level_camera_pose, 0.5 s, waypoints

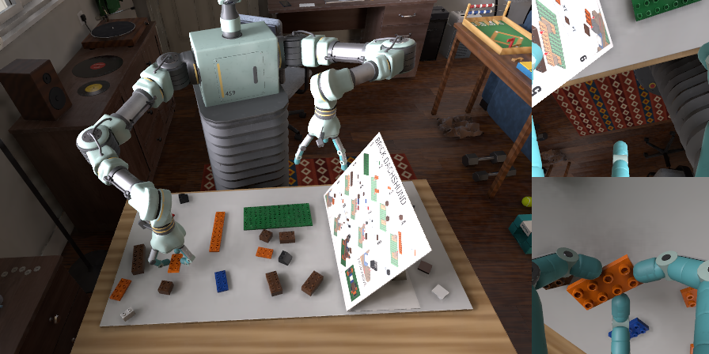R -307 857 579, 0 100 0, 85 0 52, 33, tips 0 -27 132, 19 10 131, -21 13 131. L 138 703 843, 0 100 0, -96 0 -27, 142, tips 0 82 147, 71 -41 147, -71 -41 147. Base. Camera 906, -4 68 73, 100 5 0
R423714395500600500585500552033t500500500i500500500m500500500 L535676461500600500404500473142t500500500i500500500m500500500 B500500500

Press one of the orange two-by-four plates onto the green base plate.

R465713431500600500584500554018t500504498i499500499m503495498
